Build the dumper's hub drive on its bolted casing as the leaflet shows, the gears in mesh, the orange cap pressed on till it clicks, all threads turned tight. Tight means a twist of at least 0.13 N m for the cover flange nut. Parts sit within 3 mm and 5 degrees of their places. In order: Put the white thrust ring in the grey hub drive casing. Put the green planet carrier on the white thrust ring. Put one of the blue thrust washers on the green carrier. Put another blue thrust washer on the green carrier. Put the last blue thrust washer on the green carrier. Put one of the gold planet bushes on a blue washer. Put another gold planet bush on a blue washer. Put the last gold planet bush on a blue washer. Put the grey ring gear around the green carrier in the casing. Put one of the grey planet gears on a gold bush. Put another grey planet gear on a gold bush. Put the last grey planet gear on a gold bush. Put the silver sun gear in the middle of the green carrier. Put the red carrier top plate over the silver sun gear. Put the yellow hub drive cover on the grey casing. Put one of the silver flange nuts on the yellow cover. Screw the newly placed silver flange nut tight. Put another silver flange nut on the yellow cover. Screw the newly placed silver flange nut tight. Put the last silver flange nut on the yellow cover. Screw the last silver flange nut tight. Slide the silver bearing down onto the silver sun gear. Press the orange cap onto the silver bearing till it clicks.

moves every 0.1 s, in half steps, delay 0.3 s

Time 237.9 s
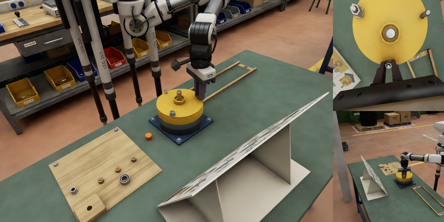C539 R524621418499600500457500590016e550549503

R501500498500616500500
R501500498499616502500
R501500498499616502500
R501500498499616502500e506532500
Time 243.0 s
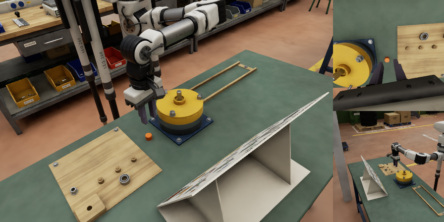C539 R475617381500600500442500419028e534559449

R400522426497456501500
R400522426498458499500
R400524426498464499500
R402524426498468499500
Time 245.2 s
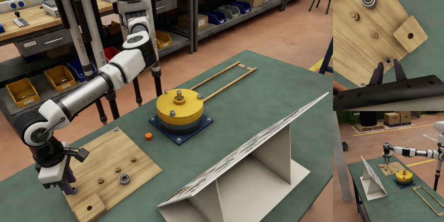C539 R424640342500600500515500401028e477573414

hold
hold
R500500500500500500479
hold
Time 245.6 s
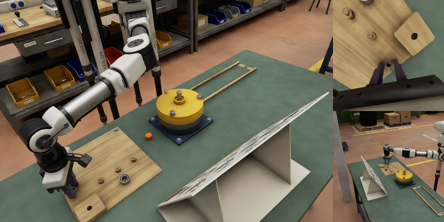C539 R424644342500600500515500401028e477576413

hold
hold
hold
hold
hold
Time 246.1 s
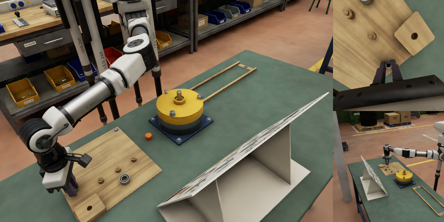C539 R424644342500600500515500401017e477576413

hold
R504474506500484500500
R513448517500468500500
R536432543497450501500
R559436572499440502500
R574444589500438500500
R578452597502440501500
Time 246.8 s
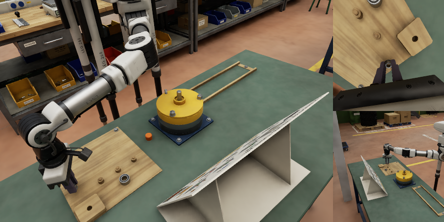C539 R425639343500600500525500403016e479573414

R581458600502436501500
R581462600502430501500
R581464600500424500500e593444583
R581464600500420500500
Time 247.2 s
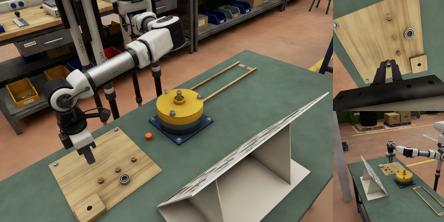C539 R438627361500600499563499423016e503562423

R581462600502416501500e582458596
R581462600501416503500e584482603
R581464600501418503500e579494607
R583464600502422501500e573504612
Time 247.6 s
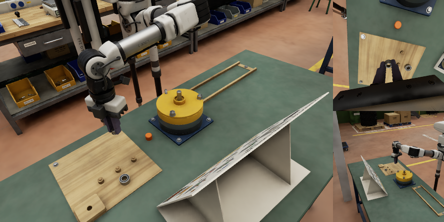C539 R457619384500600499596499473016e527549445

R583464600500430500500e561496623
R583466600500440500500e547484633
R581472600502440501500e537482640
R577482594502438501500e535516631
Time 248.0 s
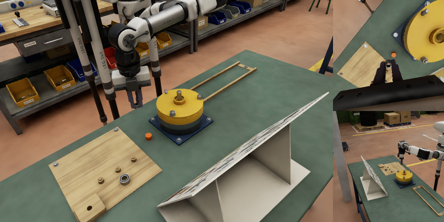C539 R472612403499600500597501524016e539548462

R559502572502440501500e527530599
R538516544500450500500e511518563
R517514520501470498500
hold
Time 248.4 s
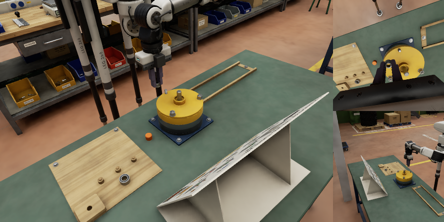C539 R488607423500600499577501564016e548548491

R500500500
hold
hold
R500500500
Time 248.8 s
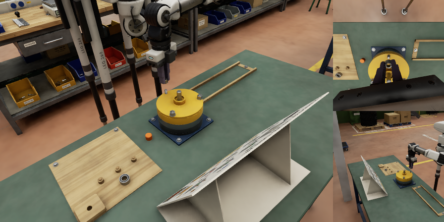C539 R493609429500600500560500580016e549549499

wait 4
R500520500
R500538500498500499500
R500540500
R499530502
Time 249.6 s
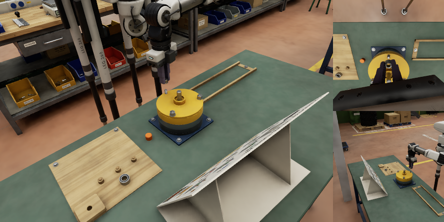C539 R493609429500600500560500580016e550550499

R499526502
R500524500
R500516500
R501508498
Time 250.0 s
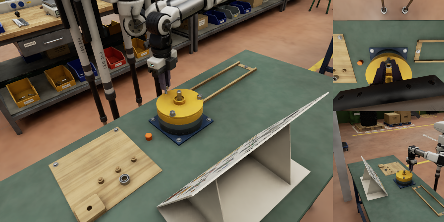C539 R493616430500600499560500580016e550552499

hold
hold
R501498498501546498500
R501498498501592498500
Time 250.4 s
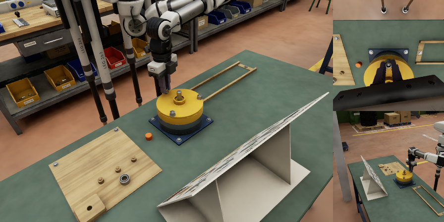C539 R493620430500600499560500580016e551554498

R499498497501612498500e509538492
R499498497501614498500
R499498497501616498500
R499498497501616498500
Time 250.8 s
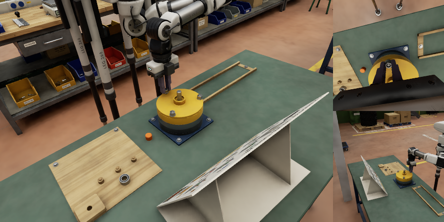C539 R493620430500600499587500549016e552558497

R497500497501616498500
R497500497501616498500e503530490
R496500499501618498500
R496500499503618499500e503532490
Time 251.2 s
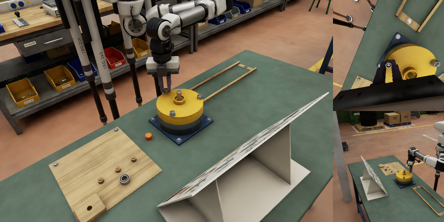C539 R493620430501600499598499479016e553563497

R496500499503616499500
R494500500503616499500
R494500500502616501500
R496500501502618501500
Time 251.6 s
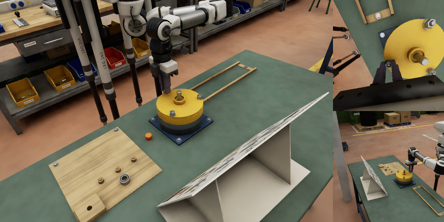C539 R493620430501600499550499414016e553569496

R496500501502618501500e499492502
R495500503503616499500
R495500503503616499500
R497500503503616499500
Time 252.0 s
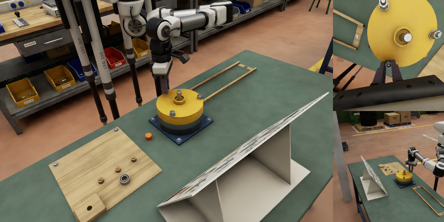C539 R493620430501600499460499408016e554573495

R497500503504616499500e500490500
R497500503505616497500e502484501
R497500503503618497500
R499500502503610499500
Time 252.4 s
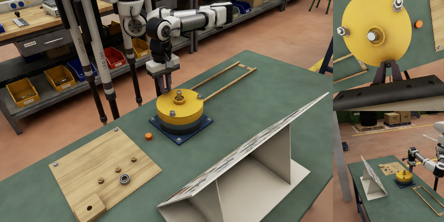C539 R493620430501600498410500457016e554575495

R499500502503570499500
R499498502503528499500
hold
hold
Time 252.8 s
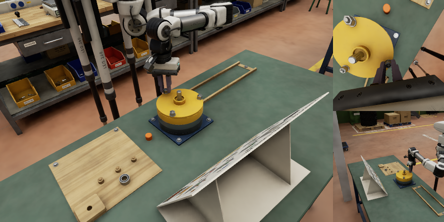C539 R493620430501600498407501536016e554575495

R499498502500500500510
R499498502500500500508
hold
hold
R499500502
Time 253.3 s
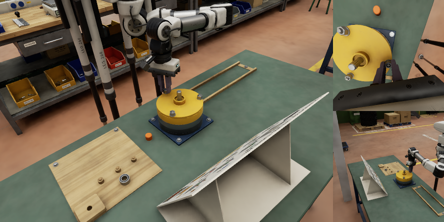C539 R493620430501600499412501548016e554575495

hold
R500500500500492500500
R500500500500452500500
R500500500500408500500
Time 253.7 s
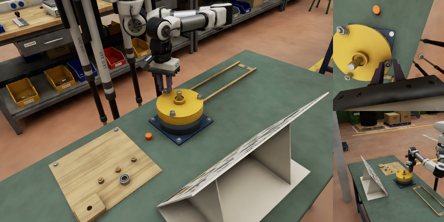C539 R493620430501600499412501548024e554575495

R500500500499384502500
R498500499497380501500
R498500499497378501500
R500500500497378501500
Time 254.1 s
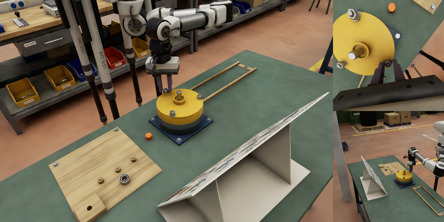C539 R493620430501600499400501506024e554573495

R500500500497380501500
R500500500499380502500
R501498498499380502500
R501498498497378501500
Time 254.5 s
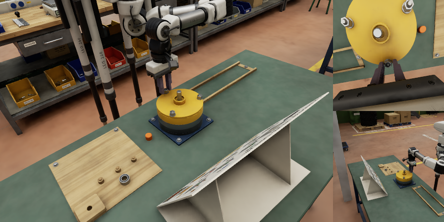C539 R493620430501600499432500427024e553567496

R500500500497378501500
R500500500497380501500
R501500498497380501500e490458505
R501500498497380501500
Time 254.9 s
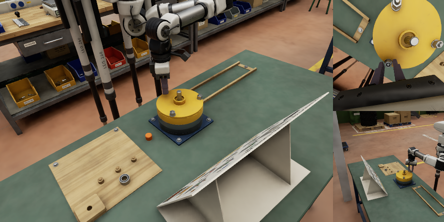C539 R493620430501600499512499401024e552561497

R500500500497380501500
R502500501497378501500
R502500501497378501500e497496501
R500500500497380501500
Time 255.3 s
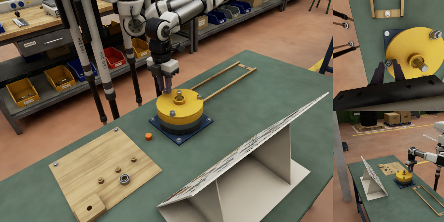C539 R493620429501600499584499445024e550552497

R501500498497380501500e502502501
R502498501497380501500e502506501
R500500500497380501500
R500500500497378501500e502504501
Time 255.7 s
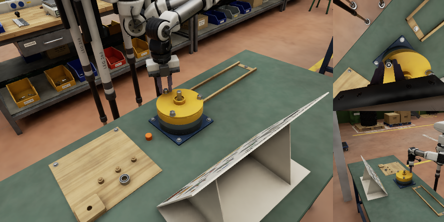C539 R493620429501600499596499529024e549549498

R500500500499378502500e503504503
R499500502499388502483
R502500501500428500500
R500500500498472499500
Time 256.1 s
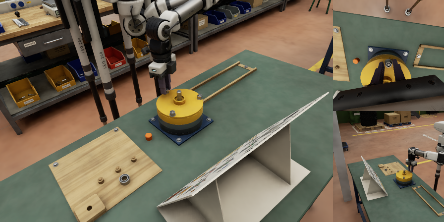C539 R493620429501600499529501596024e549549498

R500500500
R500500500500500500500
hold
hold
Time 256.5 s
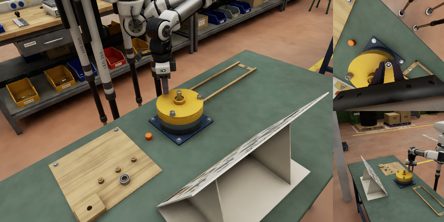C539 R493620430501600499497501600017e548546499

hold
R500500500500548500500
R500500500502596501500e513538498
R500500500503618499500
R498500499503620499500
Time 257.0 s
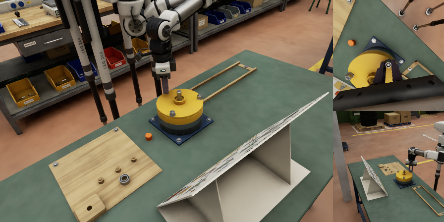C539 R493620430501600499500501600016e548546499

R498500499503622499500e511542493
R498500499503622499500
R498500499503620499500
R498500499503620499500
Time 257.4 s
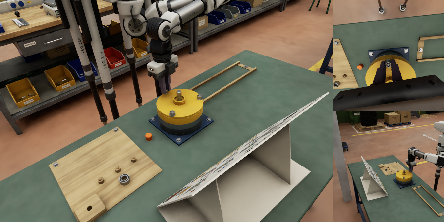C539 R493620430501600499582500558016e551556498

R498500499503620499500
R498500499501620498500e504534493
R498500499501620498500
R498500499503622499500
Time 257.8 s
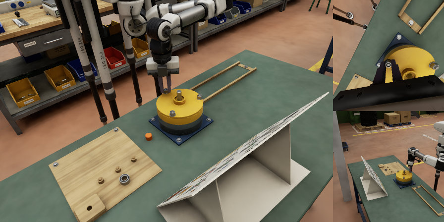C539 R493620430501600499599499486016e552561497

R497500501503622499500
R497500501501620498500e501530492
R497500501501620498500
R497500501503620499500
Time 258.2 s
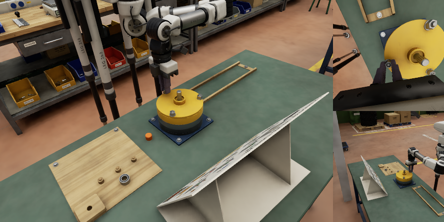C539 R493620430501600499553499415016e553568496

R497500501503622499500
R497500501503622499500e500492500
R497500501503622499500
R497500501503620499500
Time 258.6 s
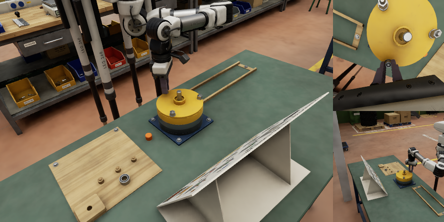C539 R493620430501600499469499405016e554573495

R497500501503620499500
R499500502503620499500e499486502
R499500502503622499500e499474504
R499500502503614497500
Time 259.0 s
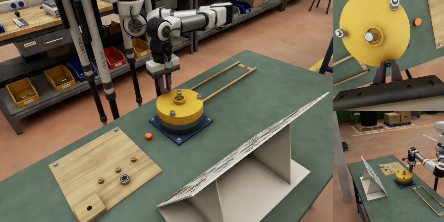C539 R493620430501600499407500462016e554574495

R497500501501572498500
R497500501501528498500
hold
hold
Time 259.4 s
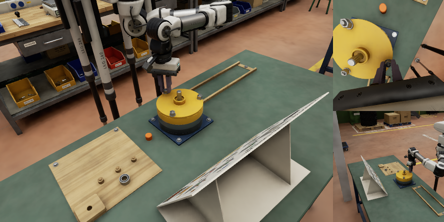C539 R493620430501600499409501542016e554573495

R500500500500500500500
hold
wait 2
R500500500500500500510
R500500500500500500508
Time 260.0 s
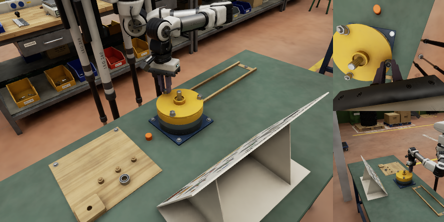C539 R493620430501600499412501547016e554574495

hold
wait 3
R500500500500496500500
R498500499500460500500
R497500501497414501500
